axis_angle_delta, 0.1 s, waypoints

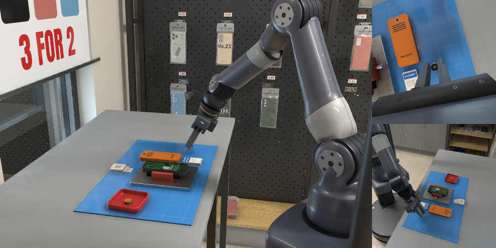R 568 16 41, 38 26 -89, 56 -83 0, 18. Camera -278 862 518, 68 -66 -32, -70 -72 0

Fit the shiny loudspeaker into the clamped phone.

position: -2.2 9.2 3.0; rotation: -0.32 0.48 0.81 0.7; gripper: 1.3
